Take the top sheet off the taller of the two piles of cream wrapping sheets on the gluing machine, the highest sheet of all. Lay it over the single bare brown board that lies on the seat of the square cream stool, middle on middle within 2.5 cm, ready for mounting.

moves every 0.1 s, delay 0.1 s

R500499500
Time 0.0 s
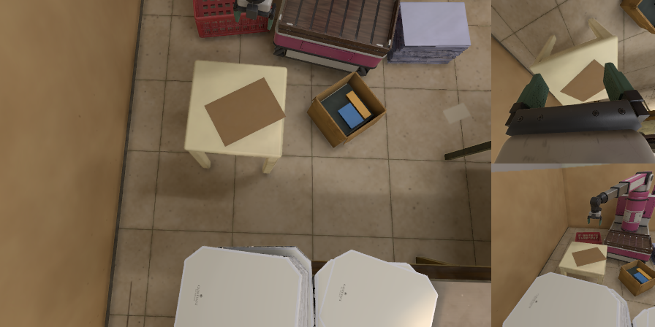C580 R506699404500600500597500475094e522648424

R500498495499501500500
R500496487499503499500
R500493474497507498500
R499489461495510497500
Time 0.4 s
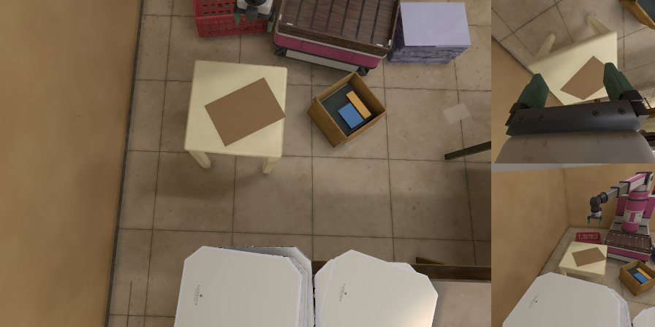C580 R506698400501600499596499472094e521648422

R499487451495512496500
R500487446494513496500
R499486445493514496500
R499486446493514495500
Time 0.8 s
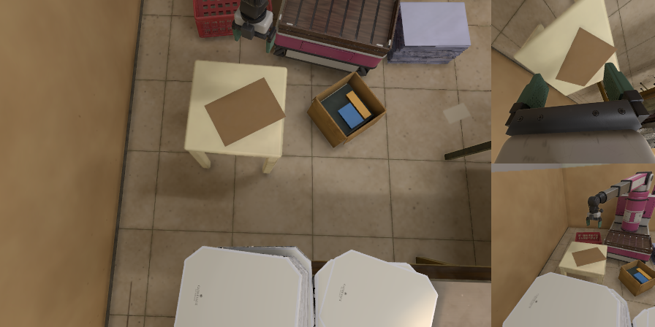C580 R506693379505599489589491455094e518644406

R499486445494514495500
R499486445494514496500
R499487445493514496500
R499487445493513496500
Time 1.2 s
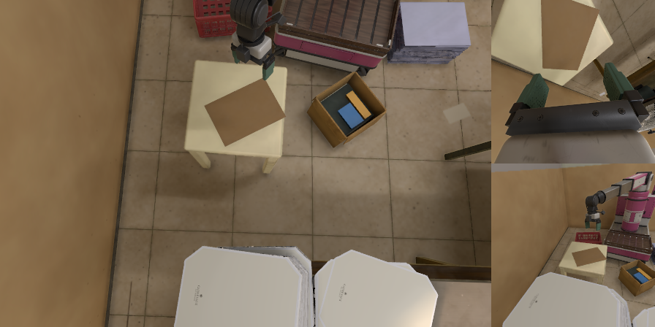C580 R505687354508597479576480438094e515639388

R498486445493513496500
R498487446494514496500
R499488446494514496500
R499488445493513496500
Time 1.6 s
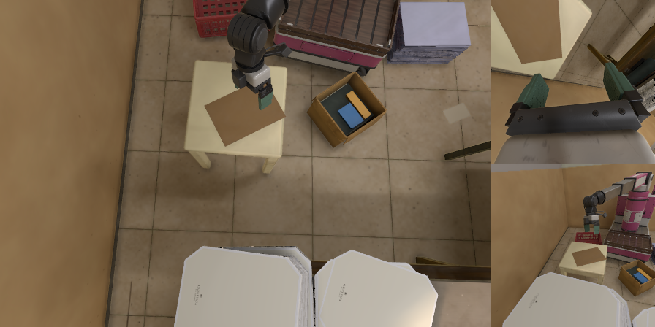C580 R505682330508594468560469426094e513636370

R498488445493513496500
R497488445494513496500
R498488444494513496500
R498489444493513496500
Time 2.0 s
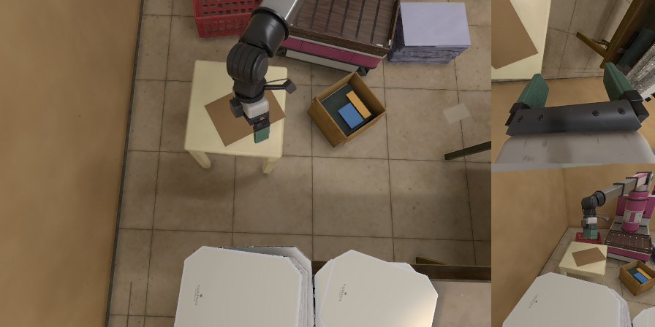C580 R504677306507590457542459419094e512633351

R497489445493513496500
R497490445494513496500
R498491445494512496500
R497492445494512496500
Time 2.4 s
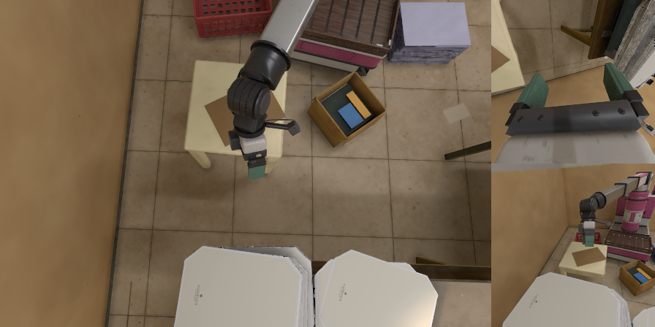C580 R503673281503586448523449417094e512631332

R497493445494512496500
R497494445494512497500
R497496445495512497500
R496498445495511497500
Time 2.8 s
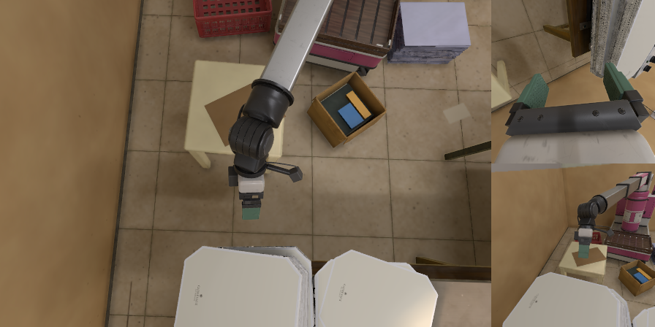C580 R501670257497581441505441419094e513631311

R496502447495509497500
R497506452496508498500
R497508463497506499500
R498507476
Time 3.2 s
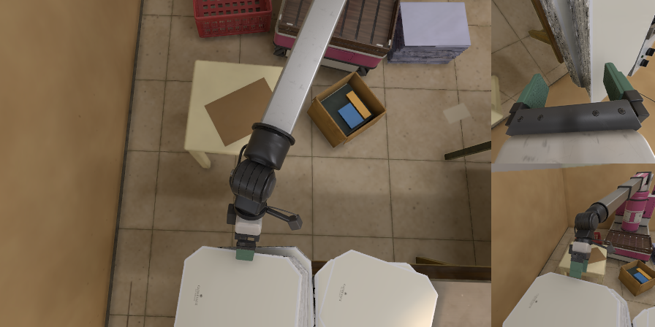C580 R500672235492577437491436423094e513634291

R499505488
R500501496500500499500
R500499500
R500499501500500500500
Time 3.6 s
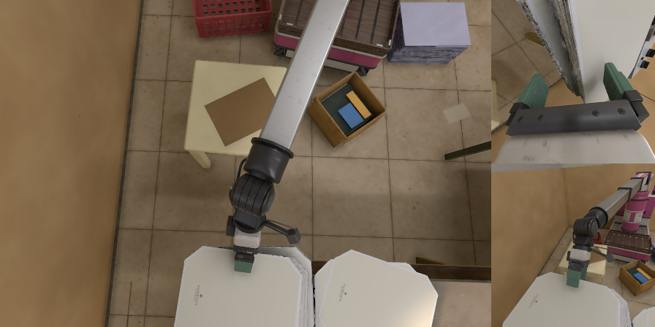C580 R499674230492577436490436424094e513637284

hold
R500500499
R499501498
R499502498500500501500
R500503498
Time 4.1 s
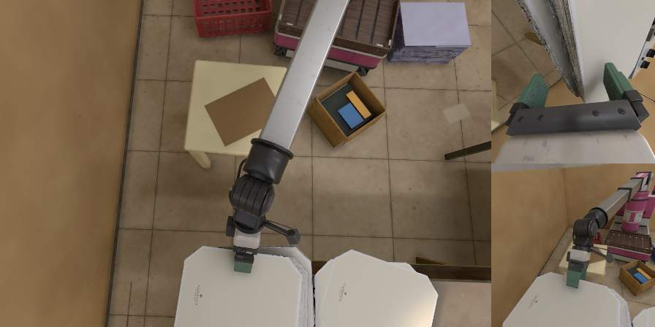C580 R499674230491577436490436424094e513637284

R500503498
R500502498
R500503499
R500504500
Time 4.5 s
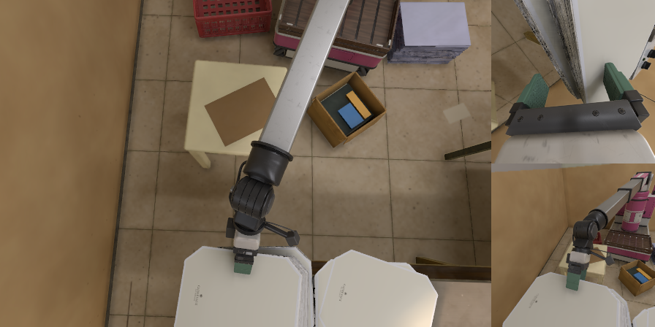C580 R499676229491577436490436424094e513638283

R500499500
hold
hold
hold
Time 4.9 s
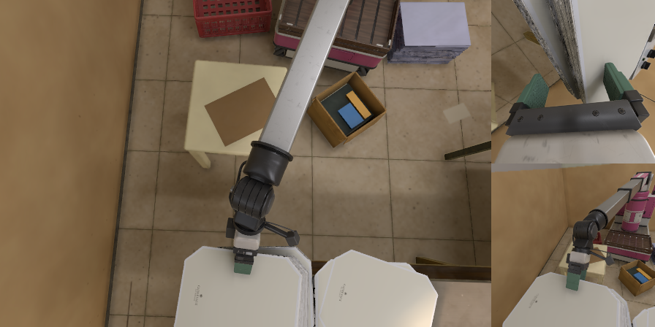C580 R499676229491576436490435424094e513639283

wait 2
R501500504
R501501508500500499500
R502501513
R502501517
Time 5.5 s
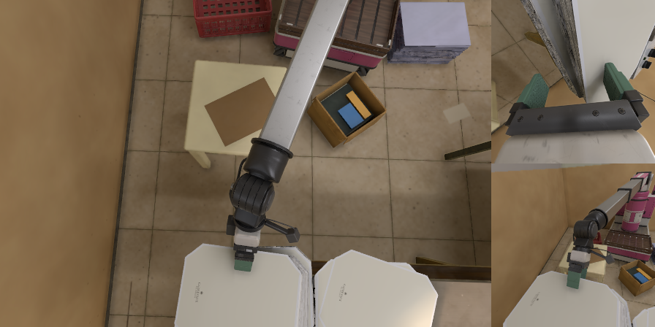C580 R499676231492576436490435424094e513639285

R502501516
R501500512500500500500
R500494504494500501500
R499488495488500501486
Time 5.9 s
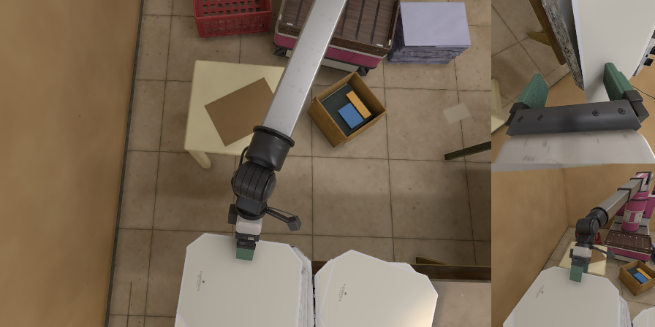C580 R500676236491575435490434425094e514639291

R498481489484500502500
R498478487482500502460
R498478488483500502460
R498482490485500502460
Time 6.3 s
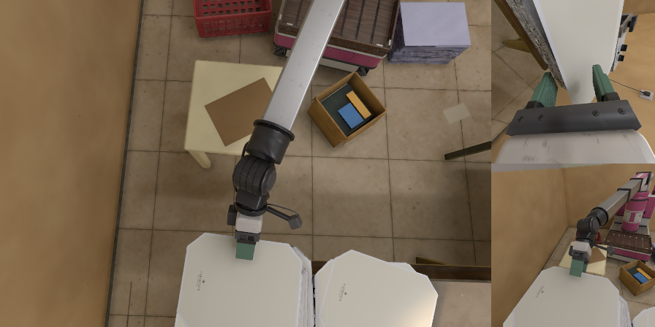C580 R499668232490557418492418443051e514640295

R499488493490500501460
R500493497495500501479
R500496499
R500498500499500500500
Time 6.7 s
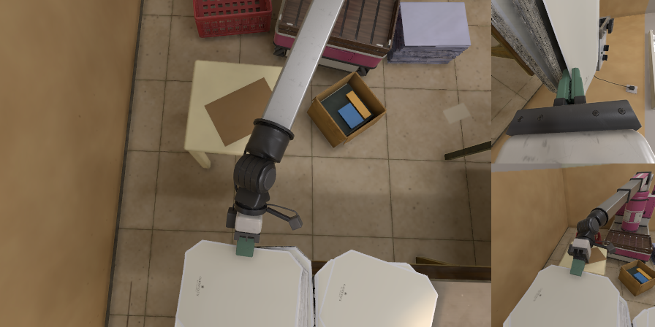C580 R499664229489546412494411454001e514641295

hold
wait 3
R501498500
hold
hold
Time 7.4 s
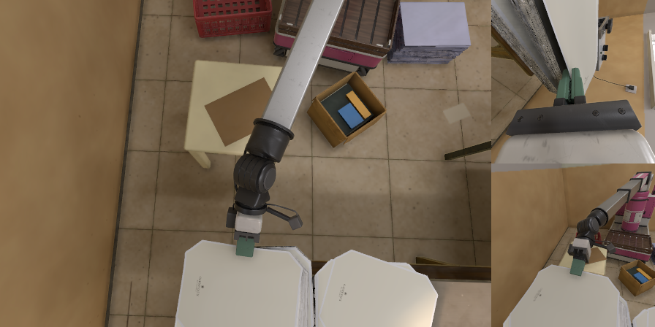C580 R499664229489546412494411455001e514641296

hold
R500495504
R500492510500499500500
R501488519501498500500
R502486527501497500500
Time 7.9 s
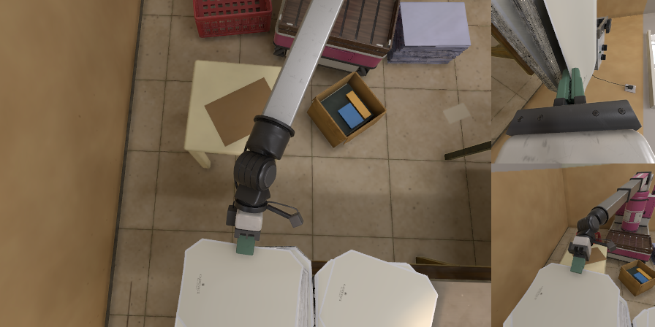C580 R499662231489546412494411455001e514639298

R503485537502495500500
R504486545502493500500
R504489551502492500500
R504495553501492500500
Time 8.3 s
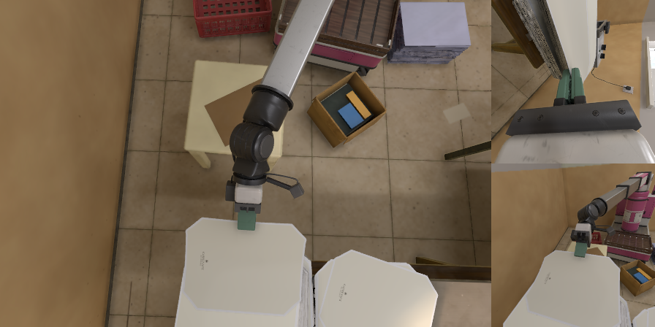C580 R500657244494548412497412452001e513633313

R505502553501491500500
R505508553501491500500
R504512552501491501500
R506516551501490501500
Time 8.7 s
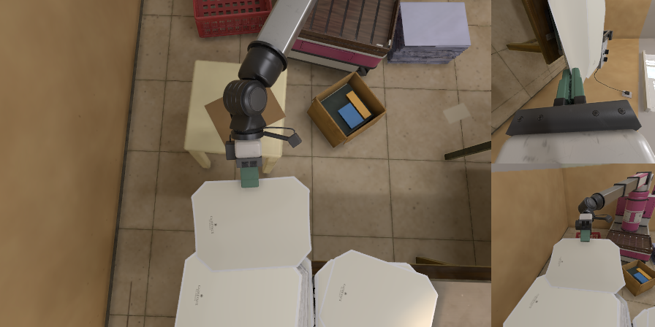C580 R502657270507549413504413451001e510633335

R506520549501490500500
R505523549500490500500
R505525548500490500500
R504525547500490500500
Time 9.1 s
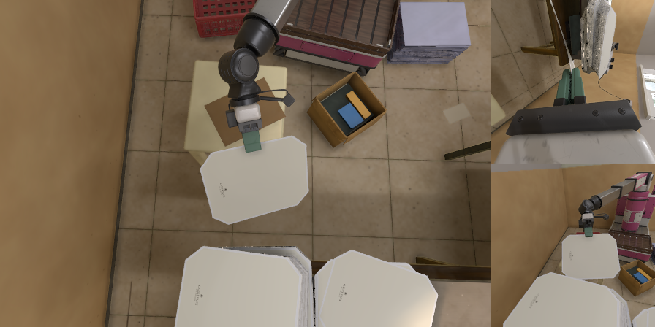C580 R505666293520550415511413452001e508641356

R504526546500491500500
R503527546501491501500
R501528545501492501500
R500531544500493500500
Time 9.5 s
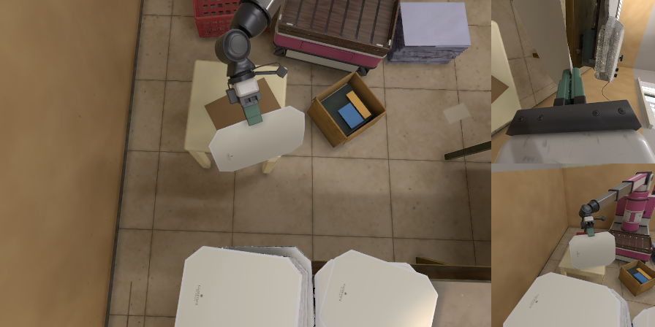C580 R506678313531550419518413454001e505651374

R496533542500494500500
R494535539501495500500
R490537535501497501500
R488540532
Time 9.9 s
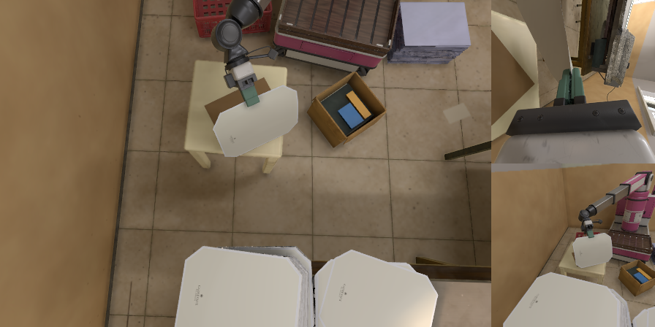C580 R505692332538550422522413455001e501665390

R486541530501499501500
R485542530502499501500
R484542531503500501500
R484541531504500502500
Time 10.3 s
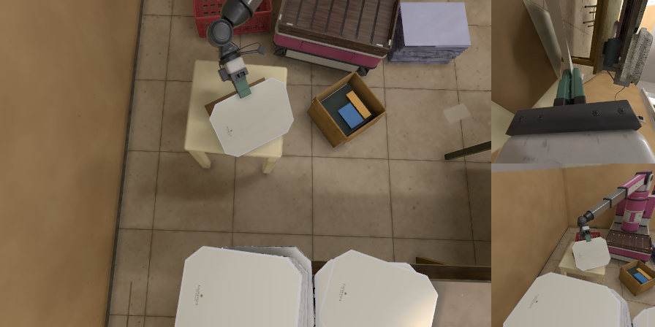C580 R499711346539551423523414455001e495680402

R485541529505500503500
R486539527505500503500
R489535522505500503500
R492528516505500503500
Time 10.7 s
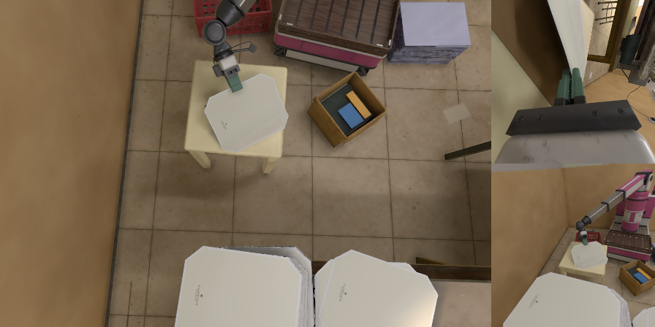C580 R492729359538556426525417450001e490694412

R495520510504500502500
R497512506
R499505502501500501500
hold
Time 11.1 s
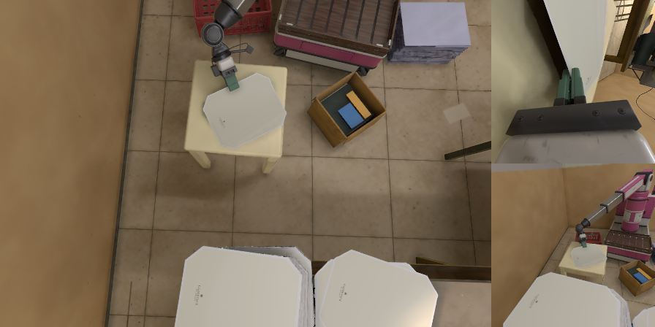C580 R489739364536561429527421446001e488701416

R500499500
hold
hold
R501499500500500500519
hold
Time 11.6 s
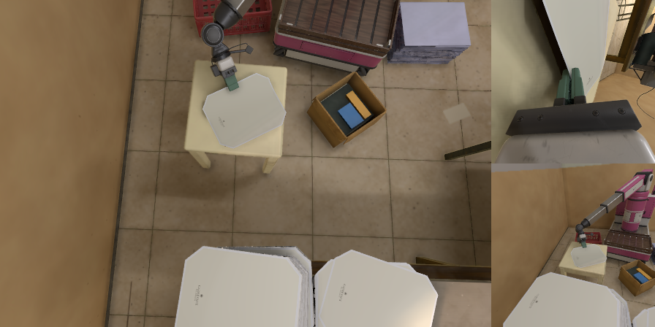C580 R489739364536561429528421445001e488701416

hold
R500499499
hold
R499499502
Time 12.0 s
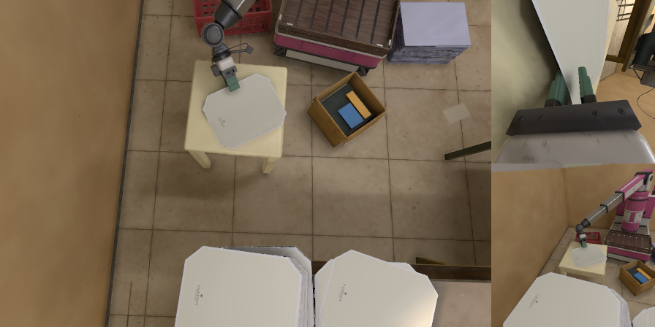C580 R489739364536561429528421445020e488701416

R497498506
R495494511
R493491515
R490485520
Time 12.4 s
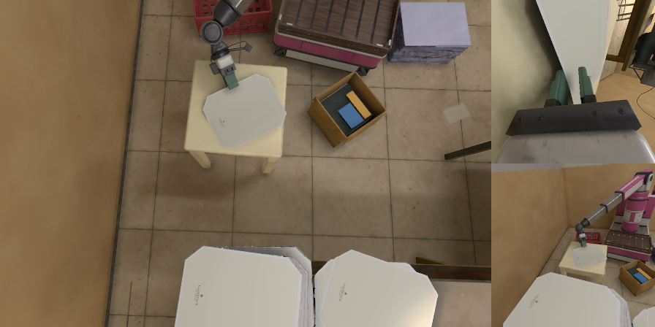C580 R488738367536561429528421445020e487700418

R487478523
R488472523
R490469521500500500540
R491471517500500500540
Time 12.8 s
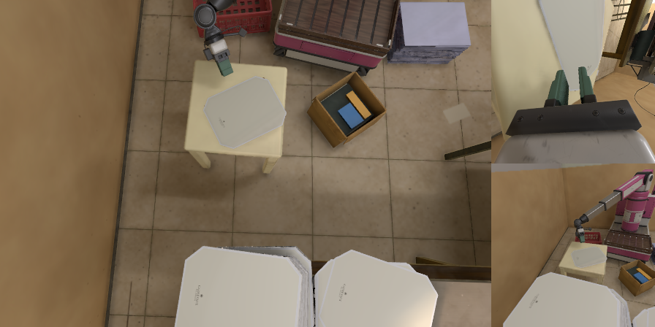C580 R483730376536561429528421445020e483693427

R493476512500500500540
R496483509500500500540
R498488505500500500534
R499493502
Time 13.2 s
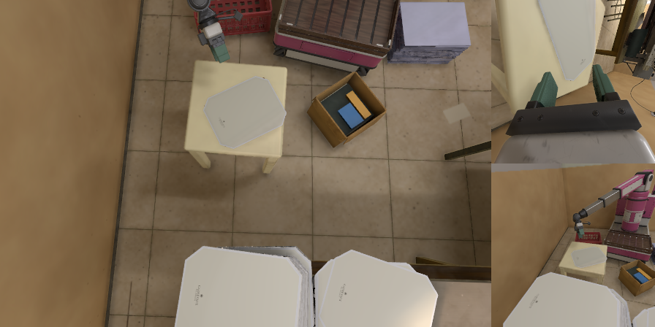C580 R480719382536561429528421445066e481683433

hold
hold
hold
hold
